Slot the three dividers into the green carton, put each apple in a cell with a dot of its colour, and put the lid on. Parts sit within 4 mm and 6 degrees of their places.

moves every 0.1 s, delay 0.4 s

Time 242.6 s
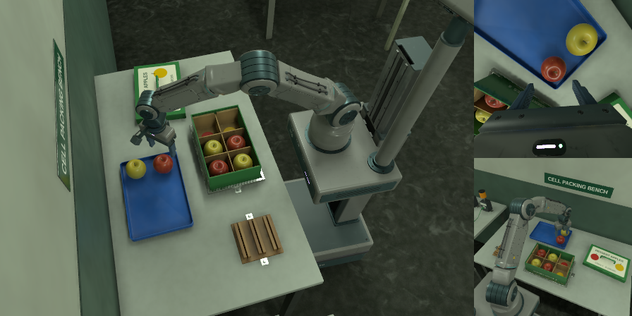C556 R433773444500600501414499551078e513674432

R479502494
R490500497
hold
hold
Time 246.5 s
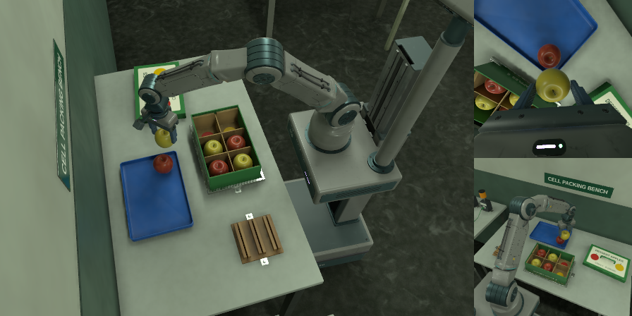C556 R440765454499600501414498551070e516668437

R546500527
R546500527
R546499526
R545499525
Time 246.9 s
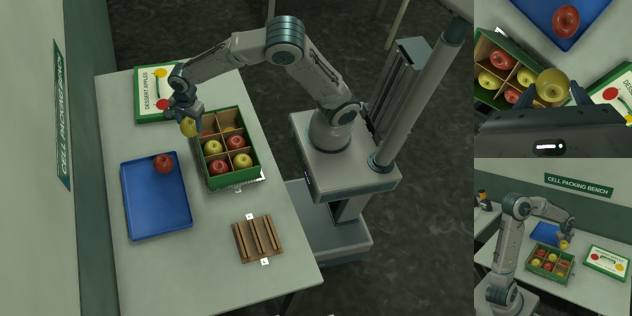C556 R461765466499600501413499550070e529657442

R542500524
R531500518
R519499511
R508499505
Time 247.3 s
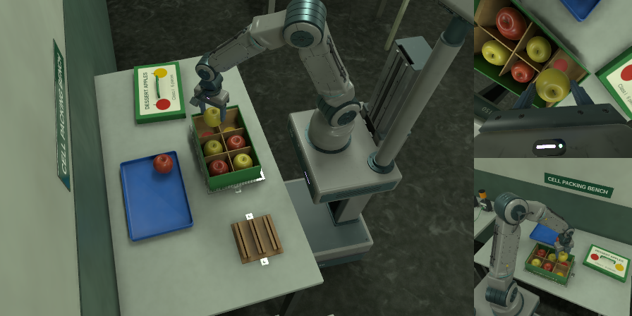C556 R481765477499600501413499550070e541649449

hold
R500500500
R500500499500499500500
hold
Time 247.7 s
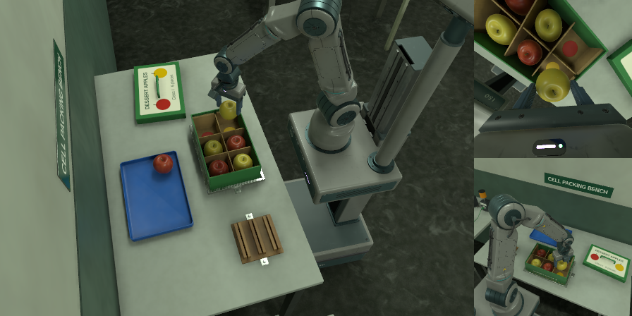C556 R494765483500600501413499550070e549645453

hold
R500504500
R500509500
R500516500
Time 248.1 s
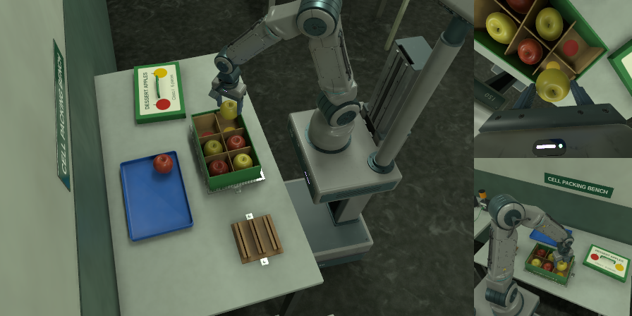C556 R494765483500600501413499549070e550645453

R500521500
R500525500
R499527500
R500527500
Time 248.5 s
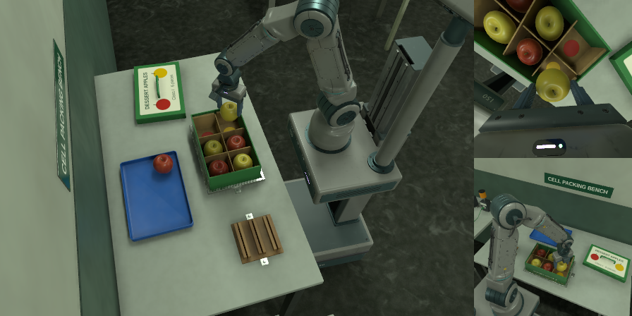C556 R494768483500600501413499549070e548645453

R501526500
R501522500
R500517500
R500511500
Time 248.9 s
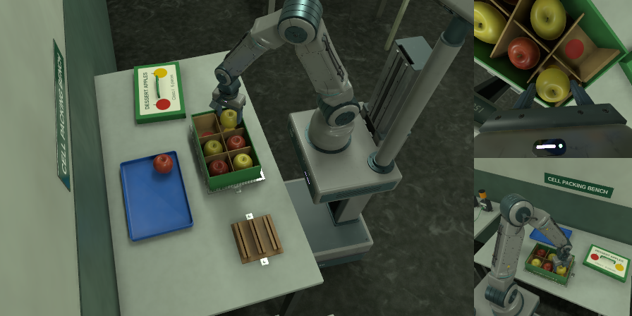C556 R493779483500600501413499549070e539650453

R500506500
hold
R500500500500500500510
R500500500500500500503
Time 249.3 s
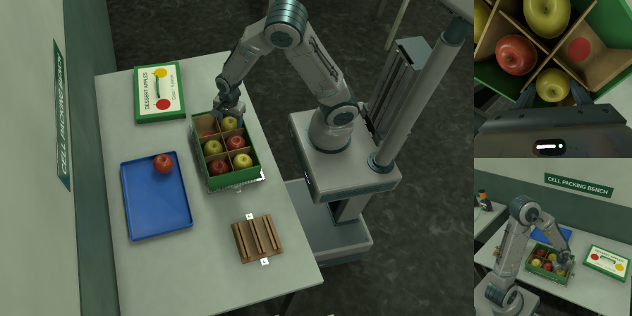C556 R494789483500600501413499549070e530654455

hold
hold
hold
hold
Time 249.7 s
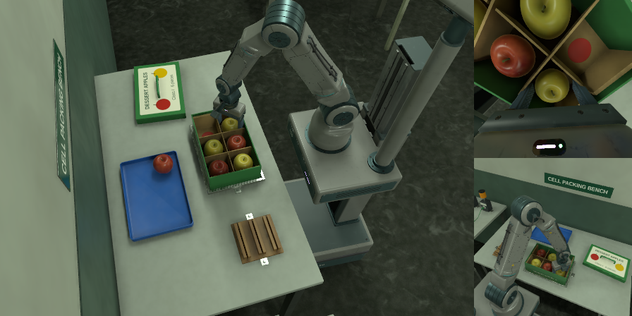C556 R494790483500600501413499549079e529655455

hold
hold
hold
hold
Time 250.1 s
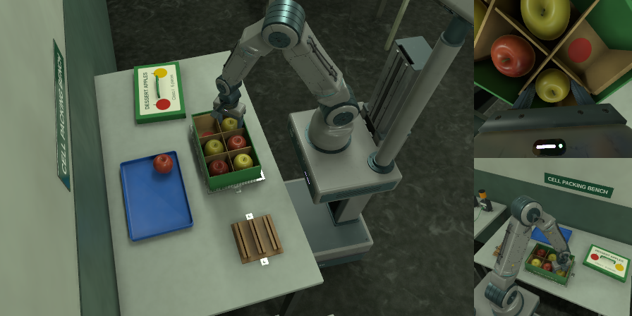C556 R494790483500600501413499549073e529655455

hold
hold
hold
R499494500
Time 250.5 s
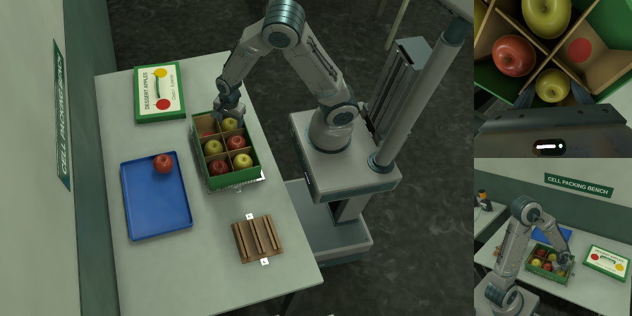C556 R494790483500600501413499549073e529655455

R499486500
R500474500
R500466499
R496465496
R489470492
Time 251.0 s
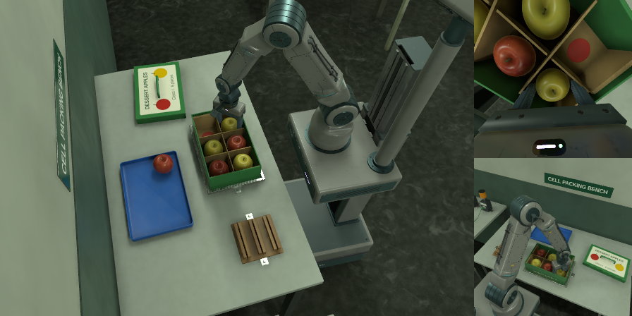C556 R493787483500600501413499549073e531654455

R478480486
R470490479500500500505
R463499474
R458504471
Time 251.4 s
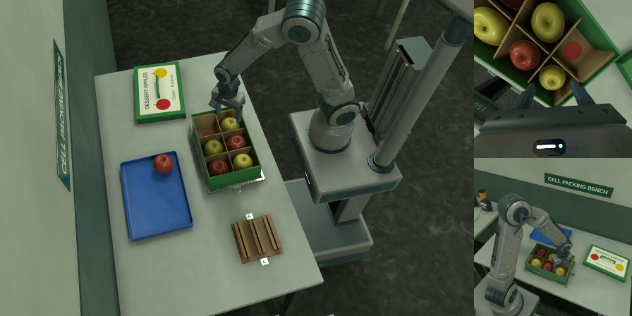C556 R491772481500600501413499549073e542648452

R456505470
R457505469
R457506470
R456506470
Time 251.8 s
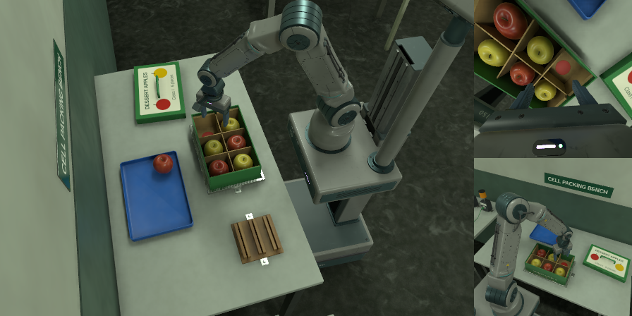C556 R475770471500600501413499549078e535652446

R456506470
R458505470500501500500
R459505471
R462505473
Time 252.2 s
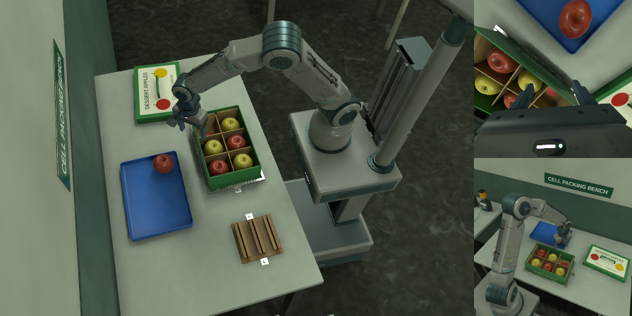C556 R458772460500600501413499549078e527659440

R471504480499500501500
R482502488
R492500496
hold
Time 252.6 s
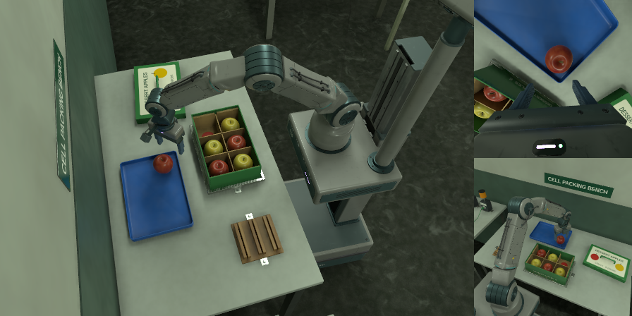C556 R440775447500600501413500550078e516670433

R500500500
hold
R500501500
R501507500
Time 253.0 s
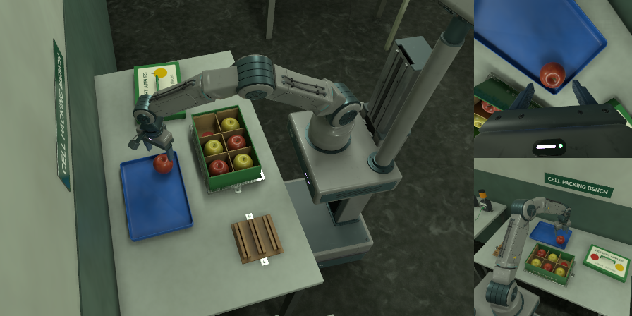C556 R433775443500600501414499550078e511677431

R501514500
R500520500
R500522500
R500520500
R500517500
R500512500
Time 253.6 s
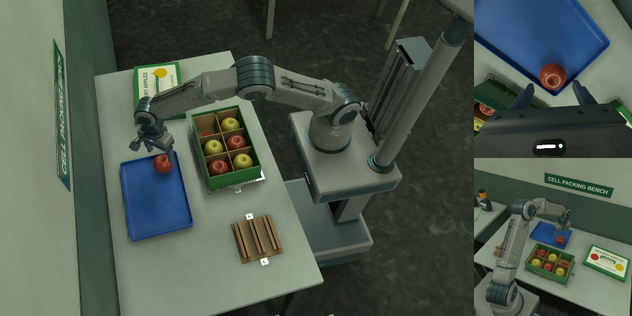C556 R433780443500600501413499550078e509679431

R501508500
hold
hold
R499500500500500500492
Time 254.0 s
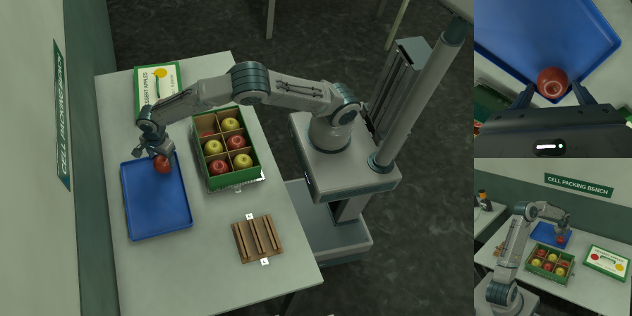C556 R433788443500600501414499550078e506683431

hold
R500500500500500500492
hold
hold
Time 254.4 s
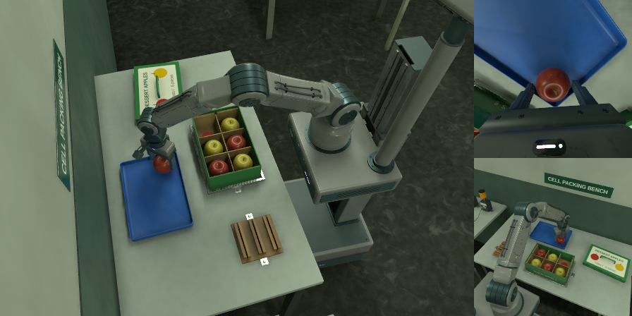C556 R433789443500600501413499550078e506683431

R500500500500500500492
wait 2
R500494500
R500486500
R500474500
R501464500
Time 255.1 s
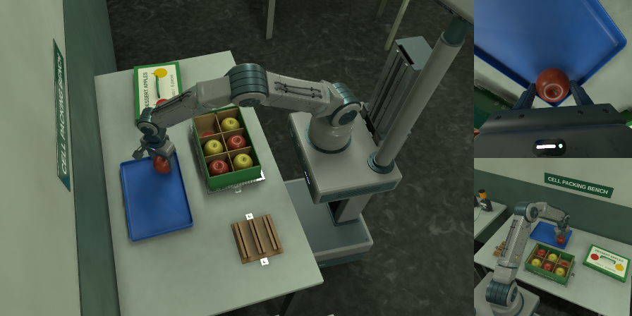C556 R433789443500600501413499550069e506683431

R503460503
R506462506
R512470512
R519478518
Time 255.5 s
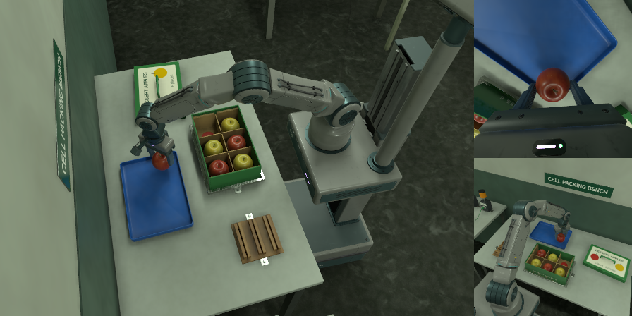C556 R433782442500600501413499550069e508680431

R526487525
R532494529
R535498532501499500500
R536499534
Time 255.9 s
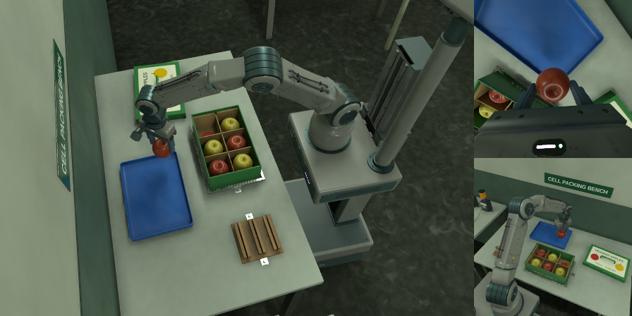C556 R437767446499600501414499550069e515671433

R537500534
R536500534
R534499532
R531499529
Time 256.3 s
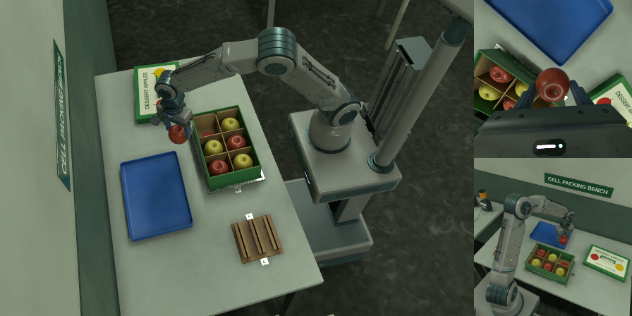C556 R453765461499600501413498549069e526659440

R523500521
R514500513
R506500506
hold
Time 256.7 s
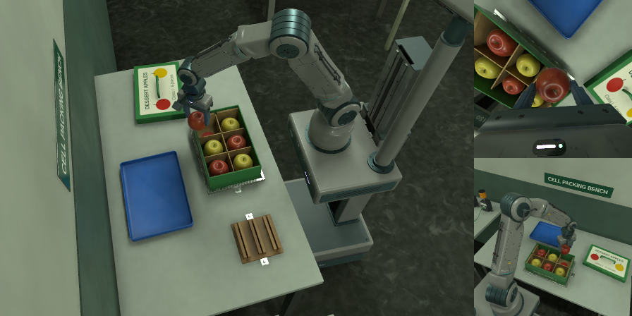C556 R467765473499600501413499549069e532654445

hold
hold
R500504500
R501509500
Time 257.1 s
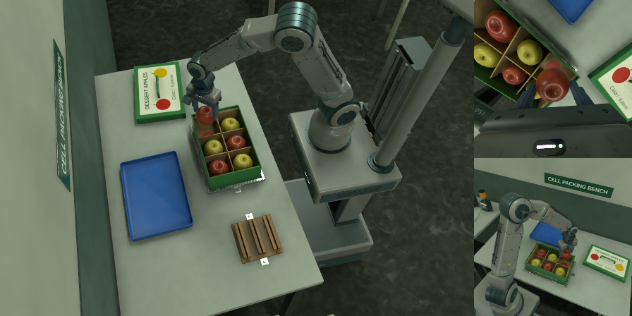C556 R473765478499600501413499549069e535652448

R501516501499500500500
R501521501
R500525501
R500527500
R500527500
